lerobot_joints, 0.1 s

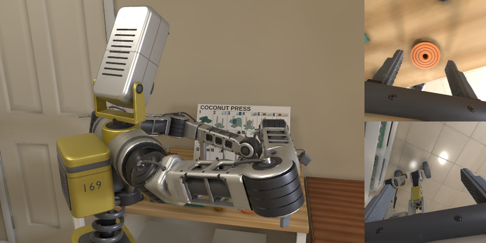R joints 132 69 -122 128 -74 88 -121, 330 -270 214, 0 0 -100, -7 -100 0, 110. L joints 76 16 -90 74 78 -83 -104, 494 47 35, 0 0 -100, 29 -96 0, 69. Torso joints 461. Base. Camera -223 -931 720, 41 86 -30, 90 -44 -3
{"right_j1.pos": 132.4, "right_j2.pos": 69.1, "right_j3.pos": -122.2, "right_j4.pos": 128.2, "right_j5.pos": -74.0, "right_j6.pos": 87.7, "right_j7.pos": -121.1, "right_grip.pos": 100, "left_j1.pos": 76.3, "left_j2.pos": 15.7, "left_j3.pos": -90.5, "left_j4.pos": 74.5, "left_j5.pos": 78.3, "left_j6.pos": -82.5, "left_j7.pos": -103.7, "left_grip.pos": 63, "t1.pos": 460.7, "forward.pos": 0.0, "left.pos": 0.0, "turn_left.pos": 0.0}

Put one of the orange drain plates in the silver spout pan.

{"right_j1.pos": 132.4, "right_j2.pos": 69.1, "right_j3.pos": -122.2, "right_j4.pos": 128.2, "right_j5.pos": -74.0, "right_j6.pos": 87.7, "right_j7.pos": -121.1, "right_grip.pos": 100, "left_j1.pos": 75.8, "left_j2.pos": 15.7, "left_j3.pos": -90.7, "left_j4.pos": 74.2, "left_j5.pos": 78.0, "left_j6.pos": -82.0, "left_j7.pos": -103.9, "left_grip.pos": 63, "t1.pos": 460.7, "forward.pos": 0.0, "left.pos": 0.0, "turn_left.pos": 0.0}
